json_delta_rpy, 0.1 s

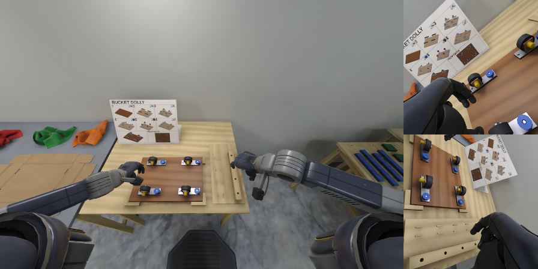R 366 -170 222, 10 -17 -98, 66 75 -6, 47, tips 15 5 125, 15 89 126, 6 44 74, -10 40 66, -21 39 60. L 381 302 138, 0 0 -100, -100 0 0, 42, tips 15 -18 124, 24 -75 125, 6 -76 125, -10 -40 66, -21 -40 59. Base. Head 0 49. Camera 111 0 758, 66 0 -75, 0 -100 0

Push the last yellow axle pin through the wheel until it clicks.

{"right": {"position": {"x": 6.6, "y": -21.7, "z": 0.2}, "rotation": {"roll": 2.3, "pitch": 0.9, "yaw": -2.7}, "grip": 0.48}}
